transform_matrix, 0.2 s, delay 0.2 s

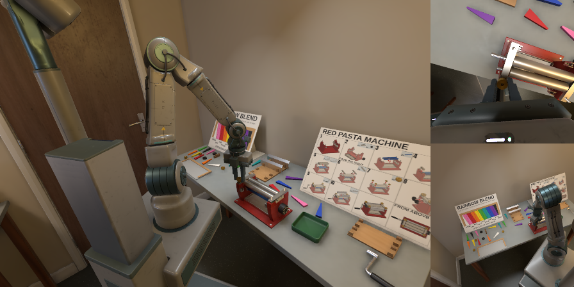R 306 -165 906, 0 1 -100, -14 -99 -1, 23. Base. Camera -367 -414 1371, 82 42 -38, 40 -91 -13
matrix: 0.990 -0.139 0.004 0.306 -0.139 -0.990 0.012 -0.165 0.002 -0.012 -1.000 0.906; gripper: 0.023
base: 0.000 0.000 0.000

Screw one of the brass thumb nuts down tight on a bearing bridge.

matrix: 0.867 0.498 -0.003 0.307 0.498 -0.867 0.008 -0.167 0.002 -0.009 -1.000 0.905; gripper: 0.033
